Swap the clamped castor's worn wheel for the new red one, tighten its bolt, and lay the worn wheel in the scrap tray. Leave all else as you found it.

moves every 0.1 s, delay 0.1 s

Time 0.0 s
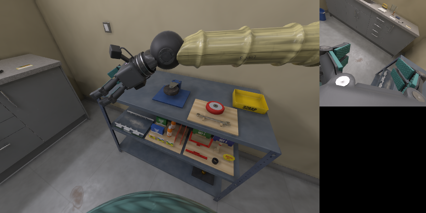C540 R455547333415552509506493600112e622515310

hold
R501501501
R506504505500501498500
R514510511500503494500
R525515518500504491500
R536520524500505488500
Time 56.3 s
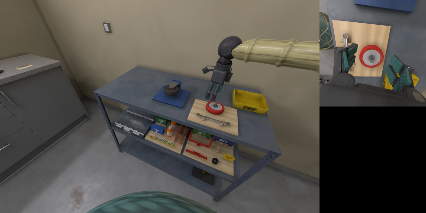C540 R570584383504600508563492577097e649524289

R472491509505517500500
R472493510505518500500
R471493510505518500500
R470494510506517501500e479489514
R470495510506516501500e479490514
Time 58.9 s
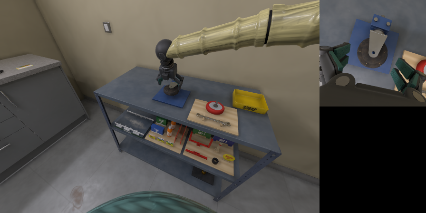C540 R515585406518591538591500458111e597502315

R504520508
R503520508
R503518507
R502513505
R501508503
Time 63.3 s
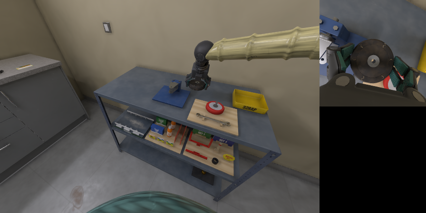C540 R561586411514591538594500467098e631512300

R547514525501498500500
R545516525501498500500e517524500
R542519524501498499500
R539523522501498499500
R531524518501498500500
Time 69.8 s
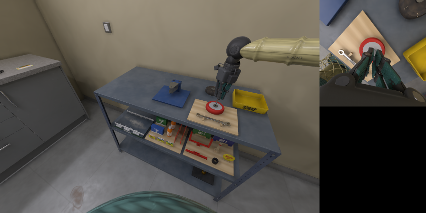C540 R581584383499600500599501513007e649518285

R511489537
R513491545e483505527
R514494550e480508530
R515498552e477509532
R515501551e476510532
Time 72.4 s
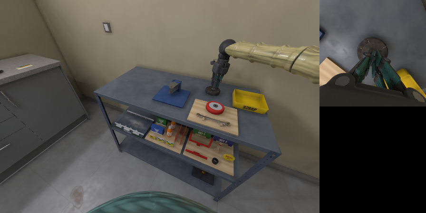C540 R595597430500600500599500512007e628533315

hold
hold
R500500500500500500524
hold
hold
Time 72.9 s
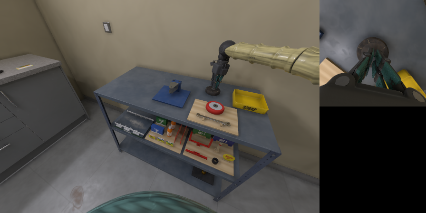C540 R595598430500600501599500512014e629534315

hold
hold
hold
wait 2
R499494500
R499488499500501500540
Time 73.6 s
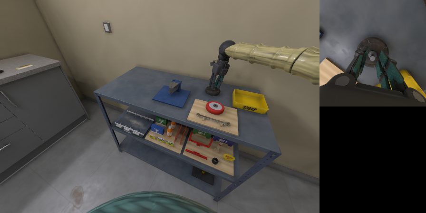C540 R595598430500600500599500512032e628533315

R498483495502502499540
R496482489504504499540
R493483477506506499540
R491485467507507498540
R488488457507508498528
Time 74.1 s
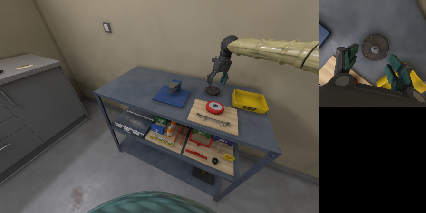C540 R593589423502600507600498505087e635525304

R485492451508508499500
R484496449508508500500
R485498448508508500500
R485502449508508500500e522491462
R484504450508508500500e519494465
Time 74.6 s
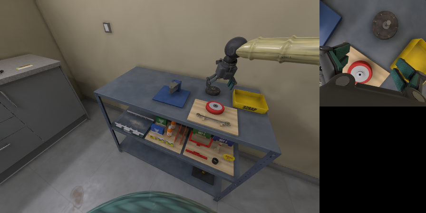C540 R585586396507597523599496489112e649516282

R486507456507507501500
R489509463506506501500
R492513473505506501500
R494514483505505501500
R497512492503503500500
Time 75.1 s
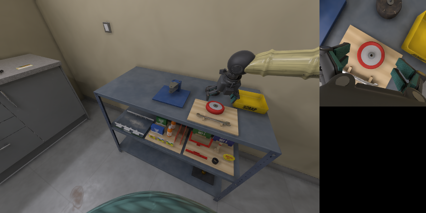C540 R579591377509593535597499477112e654514272

R499509497502502500500
R499505500
hold
R500500500
hold
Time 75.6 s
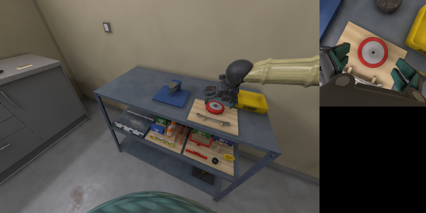C540 R578595375510592538596500473112e655514271

hold
hold
R500504502
R501509504
R501516507
R502520509
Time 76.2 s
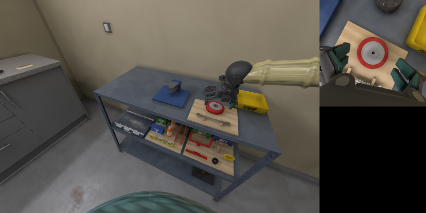C540 R579597376510592538596500473112e655515272

R502520509
R501518507
R501513505
R501507503
R500503501
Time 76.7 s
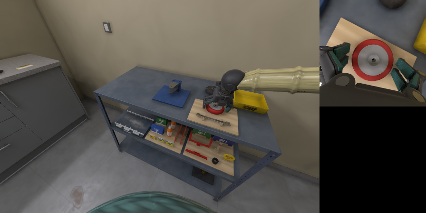C540 R580606380510592538596500473112e654519277

hold
hold
R500500500500500500460
R500500500500500500460
R500500500500500500460
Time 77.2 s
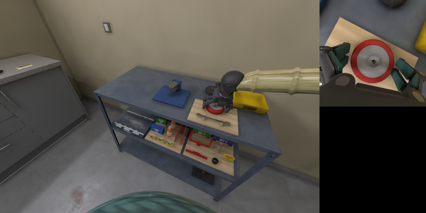C540 R580607380510592538596500473106e654519277

R499500500500500500460
R499499500500501500490
R499499500500500500490
R500499500500500500490
hold
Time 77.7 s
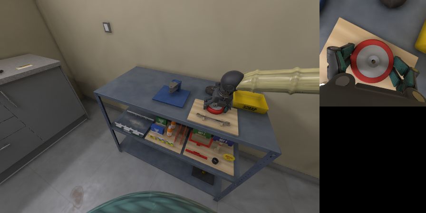C540 R580607380511592538596500473098e654519277

hold
hold
hold
R499494500
R497487500
R491479500500501500500e496492500
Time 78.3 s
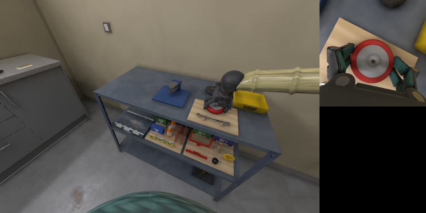C540 R580606380511592538596500473098e654518276

R484473501500502500500e492488503
R474473502500503500500e484483510
R463476502e476481517
R454481503500502499500e470480523
R449485504500503499500
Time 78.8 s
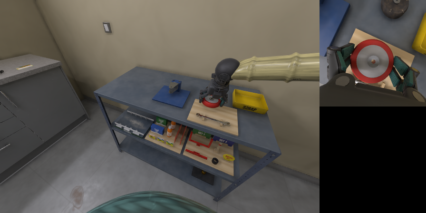C540 R566593381512592537595500469098e643510284

R447490504500503500500
R447493505500503501500
R447496505500503501500
R446498506500502500500
R446501508500502500500
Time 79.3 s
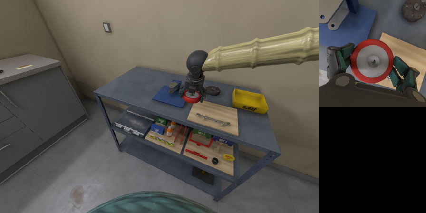C540 R537589384514592536593500463098e621501299

R448503509501503500500e458498529
R454505510e462501527
R461507510501502500500
R471509511500502501500
R481510512500502501500
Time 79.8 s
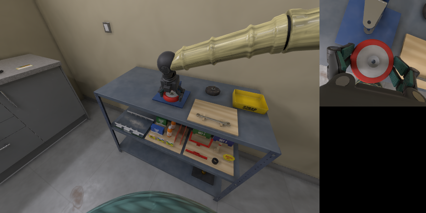C540 R514592388516592536591499459098e603501311

R491508511
R497506507
hold
hold
R500499500
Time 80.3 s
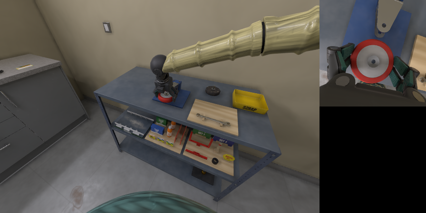C540 R509596393516592535591500458098e597503316

hold
hold
R502499503
R504499507500501500500
R505499512
R506499515
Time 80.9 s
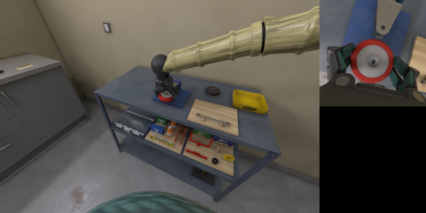C540 R510596395516592535590500457098e597504316

R507499515
R507499514
R505499510
R503499507
hold
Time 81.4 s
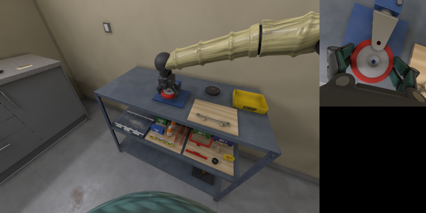C540 R513596402516592535590500457098e598507318

hold
hold
R500499501
R501499503
R502499504
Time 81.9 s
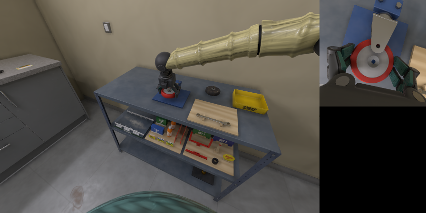C540 R514596404517592535590500457098e598507318

R502499504
R502499503
R501499503
R501499502
R500499501
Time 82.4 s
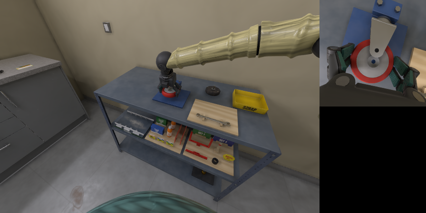C540 R515596406517592535590500457098e598507319

hold
hold
R502499503
R504499507
R505499510
R504499510
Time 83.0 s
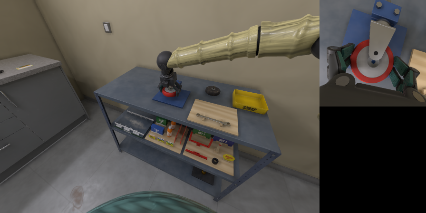C540 R516596408516592535590500457098e598508319

R503499508
R502500505501500499514
R501501502
R500500500500500500500
hold
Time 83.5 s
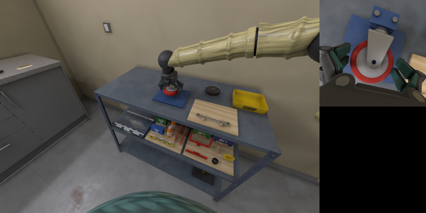C540 R517596411517592536590500457112e598509320

hold
hold
R499495498
R498489496
R496481493
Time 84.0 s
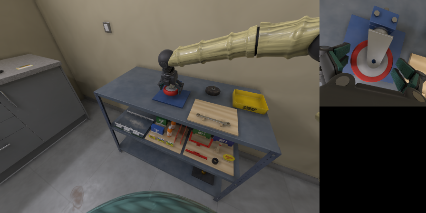C540 R517594410517592535590500457112e598508319

R496477492
R501478494498498500500
R508482498497496500460
R519485504495494500460
R528486507494493500460
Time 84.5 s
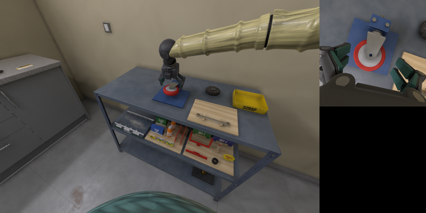C540 R519584408515593533592499461104e600505316

R539489511493492500460
R547492513493491500468
R551495514493491500500
R551497514493491500500
R551500515494491500500
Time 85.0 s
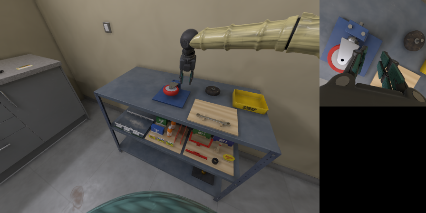C540 R542579414511597523597495477038e613510312

R551502515494491501500e522521498
R551503515494491501500e520521499
R551505515494491501500e516519500
R550506515494491501500e512518501
R549508514494491501500e510519503
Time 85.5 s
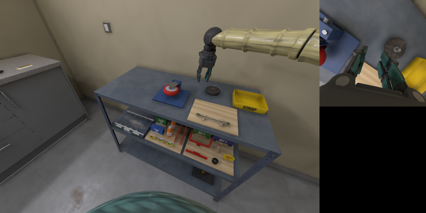C540 R570581423505599512600496495038e625521311

R546511513494491501500
R541513512495491501500
R531514510495492501500
R522514507496494501500
R512512504498496500500
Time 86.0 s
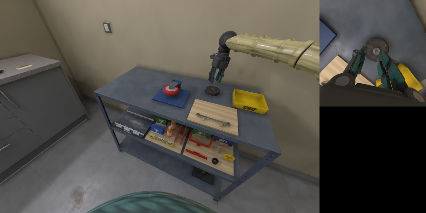C540 R593588429500600501599500513038e629533314

R506508501499497500500
R501503500499498500500
R500501500
hold
hold
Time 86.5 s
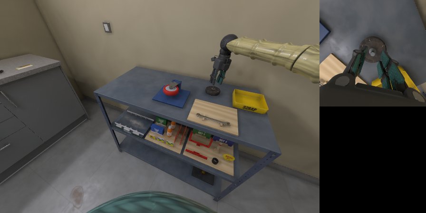C540 R595591430500600500599500516038e629534315

R499504500500499500484
R498509500500498500500
R499513500500498500500
R500513500500498500500
R500510500
R499507500
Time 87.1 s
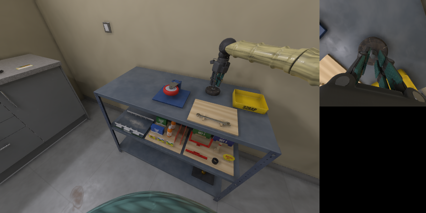C540 R595596430500600500598500519022e629536315

hold
hold
R500500499500499500478
hold
hold
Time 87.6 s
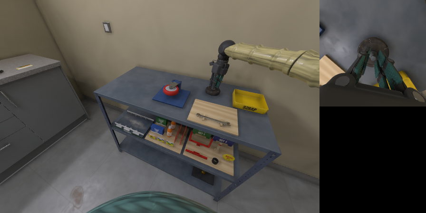C540 R595598430500600500598500520020e630537315

hold
hold
hold
R499493500
R499486500
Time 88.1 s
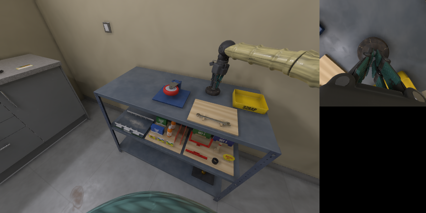C540 R595597430500600500598500520008e630537315

R499479500
R498475500500497500500
R495476499500491500500
R490480498500486500500
R485483497500483500500
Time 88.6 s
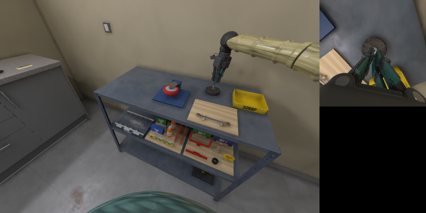C540 R593585429500600500595500532008e628532315

R480484495500481500500
R476485494500481500500
R474487494500481500500
R472489493500481500500
R471489493500481500500
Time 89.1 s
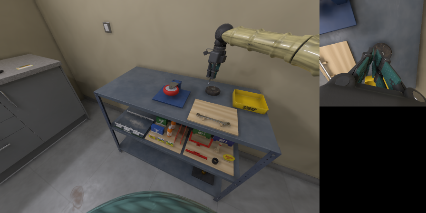C540 R580578426500600500577500563008e625529315

R470489493500481500500
R469490493499481500500
R469491492499481500500
R469492492500481501500
R468493492500481501500
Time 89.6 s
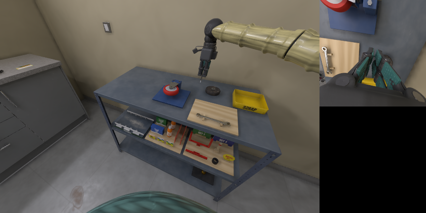C540 R563573422500600500550500587008e620526317

R468493492500481500500
R468494492500482500500
R468494492500482500500
R468495492500481500500
R468496493500481500500
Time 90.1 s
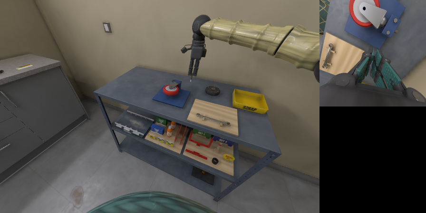C540 R547570418500600500520500598008e616525320

R468496493499481501500
R469497492499481501500
R470499492500481500500
R470499493500481500500
R471500493500481500500
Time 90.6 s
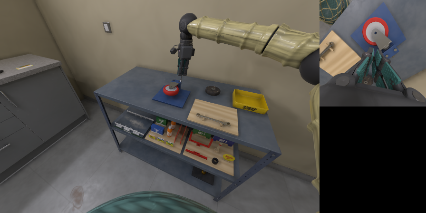C540 R530568414500600500483500599008e609525323

R474502494500482500500
R477505494500482501500
R481507495500482501500
R488507497500486500500
R494505498500491500500
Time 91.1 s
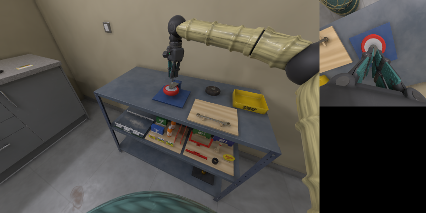C540 R518571411500600500451500587008e603527327

R497503499
hold
R500500500500500500500
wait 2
R500503500
R500507499
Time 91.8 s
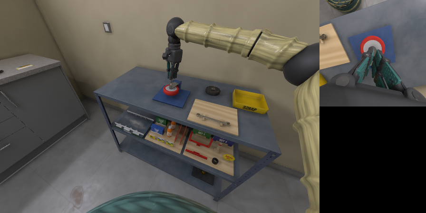C540 R517572411500600500446500584008e603528328

R500510499
R500510500
R500510500
R500514500e503510503
R500521500
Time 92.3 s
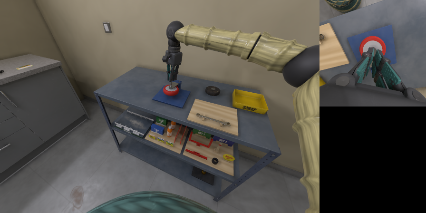C540 R517575411500600501446499584007e604530329

R499528501
R499517500
R499510499
R500508500
R500507500
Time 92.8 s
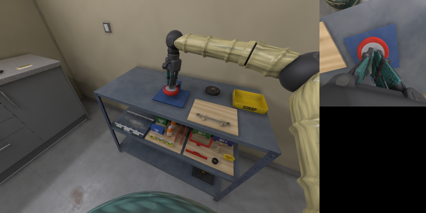C540 R517584411500600500446500584007e605534330

R499503500
hold
R499499500
hold
R499499500500503500500
R499499500500522500500
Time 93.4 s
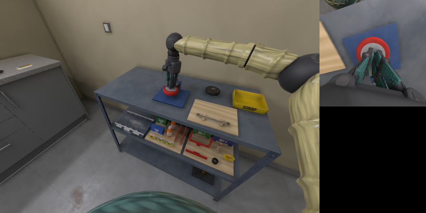C540 R517586411500600500447500585007e605535330

R499499500500542500500
R499499500500550500500
R499499500500552500500
R499499500500552500500
R499499500500552500500
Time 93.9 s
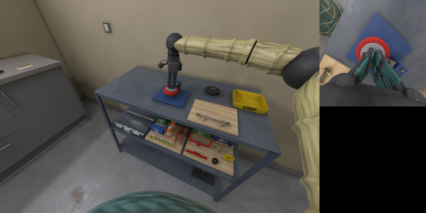C540 R517586411500600500515500599007e604530328

R499499500500553500500
R499499500500553499500
R499499500500552499500
R499499500500552500500
R500499500500552500500
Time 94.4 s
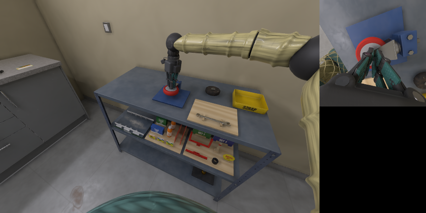C540 R517586411500600500591500541007e601521325

R500499500500552499500
R500499500500553499500
R500499500500554499500
R500499500500555499500
R500499500500555500500
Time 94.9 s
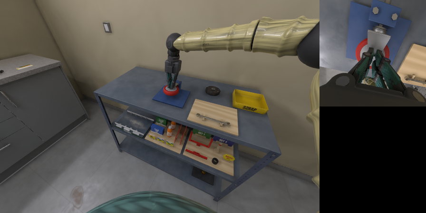C540 R517586411500600500578500437007e594509321

R500499500500555500500
R500499500500555499500
R500499500499554499500
R500499500499552499500
R501499500500541499500
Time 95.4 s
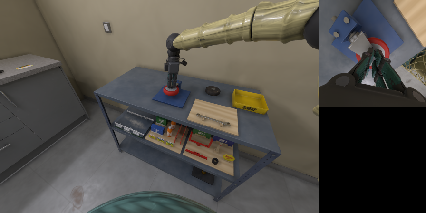C540 R517586411499600500485500401007e585498317

R501499500500521499500
R501499500500505499512
hold
R500499500500500500500
hold
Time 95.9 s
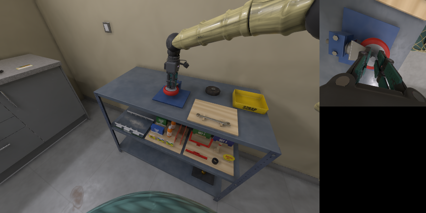C540 R517586411500600500459500409020e582496316

R500500500500489500500
R500500500500467500500
R499500500500451500500
R500501500500446500500
R499500500500445500500
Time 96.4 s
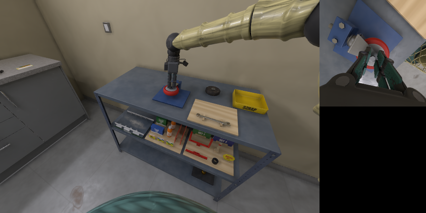C540 R517586411500600500500500400020e587501318

R499500499500445500500
R500500500500445500500
R500500500500445501500
R499500500500446501500
R499500499500447500500
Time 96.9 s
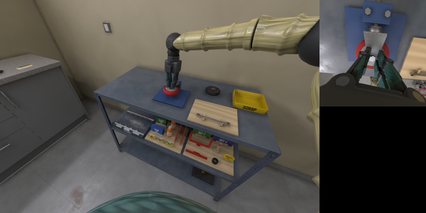C540 R517586411500600500587500450020e596512322

R499500500500447500500
R499500500500448500500
R500500500500448500500
R500500499500448500500
R500500500500448500500
